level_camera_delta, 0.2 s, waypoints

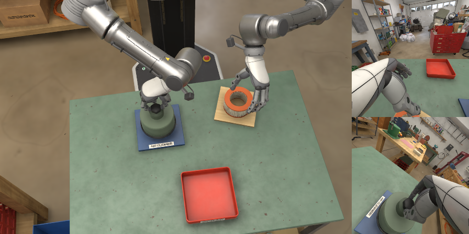R -107 1076 598, 0 100 0, -99 0 -14, 15, tips 15 29 134, 17 73 135, 7 47 78, -11 44 70. L 178 1048 613, -38 89 -25, -55 0 83, 85, tips 10 -1 134, 25 -102 136, 6 -102 135, -11 -102 132. Base. Camera 1236, -3 89 46, 100 4 0

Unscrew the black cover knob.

R500500500500500500485t504538484i506464485m500500497r500500497 L500500500500500500501t500501500i500500500m500501500r500500500 B500500500
